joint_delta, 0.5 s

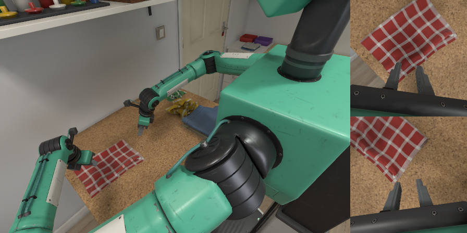R joints 77 11 -95 93 62 -67 42, 578 105 937, 26 25 -93, 70 -71 1, 30. L joints 47 64 -55 100 80 -69 -22, 592 371 939, 21 -29 -93, -79 -62 1, 30. Torso joints 714. Base. Camera 22 420 1555, 52 -54 -66, -75 -67 -4

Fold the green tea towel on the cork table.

R534604522539575503391500 L563414493510462422575500 B500500500
